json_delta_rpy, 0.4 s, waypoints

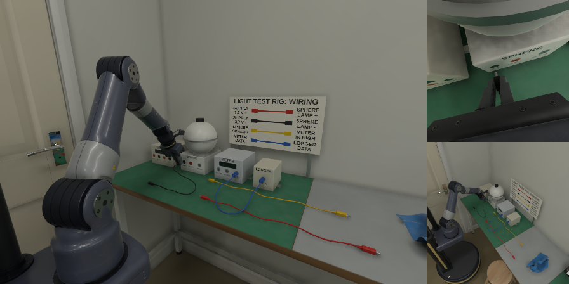R 604 184 63, 49 1 -87, 0 -100 -1, 12. Base. Camera -133 -486 412, 82 51 -24, 53 -85 -2

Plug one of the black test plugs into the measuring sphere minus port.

{"arm": {"position": {"x": 13.3, "y": -0.8, "z": -1.0}, "rotation": {"roll": -0.1, "pitch": 0.1, "yaw": 0.0}, "grip": 0.00}, "base": {"forward": -0.1, "left": 0.0, "turn_left": 0.0}}
